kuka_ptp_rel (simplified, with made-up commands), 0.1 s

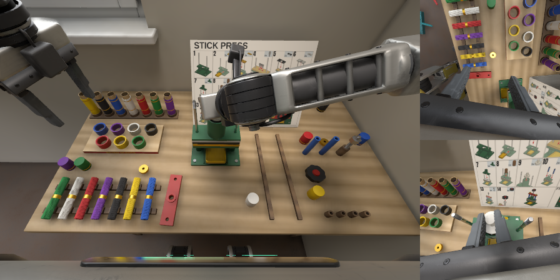R joints 88 27 -100 126 -144 82 92, 439 -19 227, 69 17 -70, 25 -97 1, 16. L joints 86 65 -66 122 -80 108 -51, 350 261 310, 0 0 -100, 94 -34 0, 69. Torso joints 434. Base. Head 0 55. Camera 112 0 536, 57 0 -82, 0 -100 0

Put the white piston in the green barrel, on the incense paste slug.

R: PTP_REL {A1 -0.35, A2 0.01, A3 -0.28, A4 0.01, A5 -0.75, A6 -0.03, A7 0.23}
R: GRIP(11.1)
